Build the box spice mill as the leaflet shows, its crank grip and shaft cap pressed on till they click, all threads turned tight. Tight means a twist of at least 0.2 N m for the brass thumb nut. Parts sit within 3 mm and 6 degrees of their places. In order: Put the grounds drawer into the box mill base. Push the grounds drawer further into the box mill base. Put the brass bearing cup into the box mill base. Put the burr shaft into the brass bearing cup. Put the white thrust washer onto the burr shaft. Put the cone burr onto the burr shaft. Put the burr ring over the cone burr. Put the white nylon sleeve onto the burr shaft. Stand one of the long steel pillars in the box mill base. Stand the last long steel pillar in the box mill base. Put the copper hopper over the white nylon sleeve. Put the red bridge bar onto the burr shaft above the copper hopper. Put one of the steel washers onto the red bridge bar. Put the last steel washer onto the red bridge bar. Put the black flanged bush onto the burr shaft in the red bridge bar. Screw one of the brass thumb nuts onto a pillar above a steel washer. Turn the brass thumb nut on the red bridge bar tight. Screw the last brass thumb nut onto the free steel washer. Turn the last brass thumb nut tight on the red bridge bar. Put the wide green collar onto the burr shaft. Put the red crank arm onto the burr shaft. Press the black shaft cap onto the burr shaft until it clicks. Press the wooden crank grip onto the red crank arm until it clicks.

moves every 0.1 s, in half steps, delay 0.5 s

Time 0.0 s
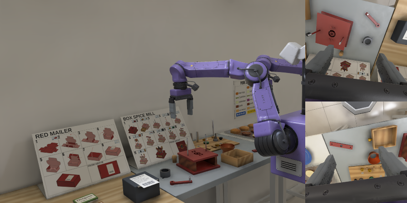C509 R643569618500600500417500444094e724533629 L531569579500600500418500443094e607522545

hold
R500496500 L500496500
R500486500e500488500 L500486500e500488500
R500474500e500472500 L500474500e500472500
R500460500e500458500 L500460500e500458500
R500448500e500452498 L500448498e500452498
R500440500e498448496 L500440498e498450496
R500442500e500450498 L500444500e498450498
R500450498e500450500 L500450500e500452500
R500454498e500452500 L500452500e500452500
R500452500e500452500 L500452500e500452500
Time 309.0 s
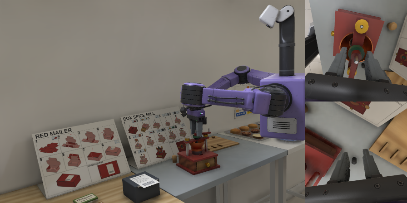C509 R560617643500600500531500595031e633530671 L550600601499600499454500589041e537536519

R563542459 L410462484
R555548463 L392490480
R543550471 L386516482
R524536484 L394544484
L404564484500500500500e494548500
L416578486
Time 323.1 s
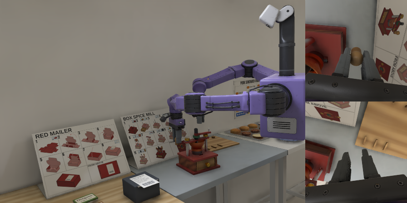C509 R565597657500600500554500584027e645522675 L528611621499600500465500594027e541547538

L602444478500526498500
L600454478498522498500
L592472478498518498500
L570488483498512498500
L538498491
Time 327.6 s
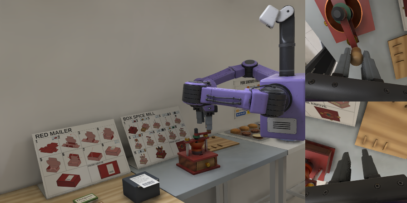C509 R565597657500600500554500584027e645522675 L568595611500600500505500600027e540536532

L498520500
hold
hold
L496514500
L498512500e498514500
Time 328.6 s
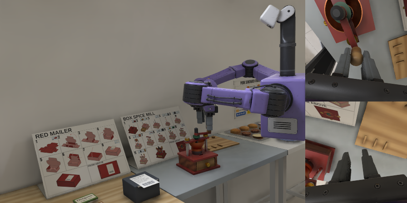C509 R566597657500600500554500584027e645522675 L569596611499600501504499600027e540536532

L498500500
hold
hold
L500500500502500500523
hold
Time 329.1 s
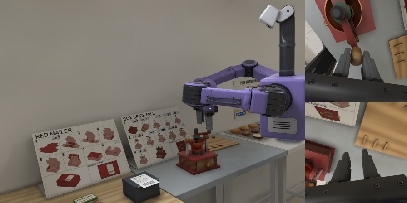C509 R565597657500600500554500584027e645522675 L569595611500600500505500600027e540537533

hold
hold
L500482498
L500452498
L500418500e508454498
L502398500e512446500
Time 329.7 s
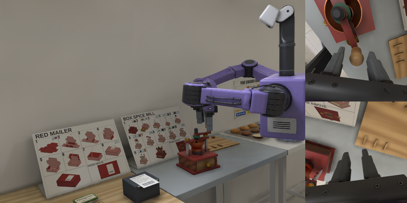C509 R565597657500600500554500584027e645522675 L569595611500600500505500600050e540537532

L502394500e516440500
L502400500e518442500
L500424500e514456500
L500458500
hold
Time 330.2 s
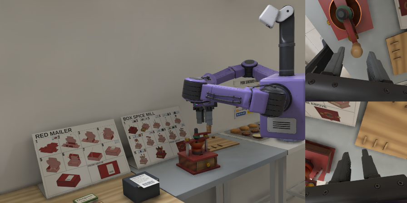C509 R565597657500600500554500584027e645522675 L568585611500600501505499600050e540532531

hold
hold
hold
hold
hold
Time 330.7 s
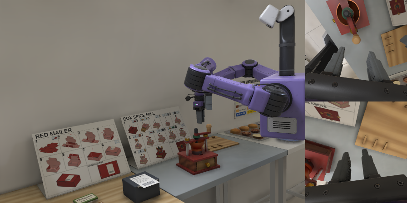C509 R565597657500600500554500584027e645522675 L569568611500600501505499600050e543521531

hold
hold
hold
hold
hold
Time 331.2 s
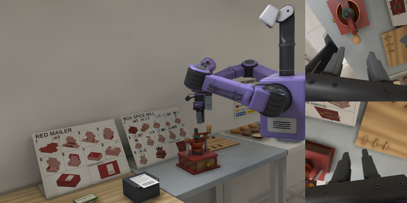C509 R565597657500600500554500584027e645522675 L569568611500600500505500600050e543521531

hold
hold
hold
hold
hold
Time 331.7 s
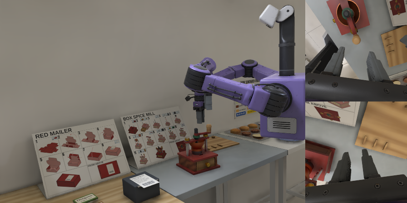C509 R565597657500600500554500584027e645522675 L569568611500600500505500600050e543521531

done
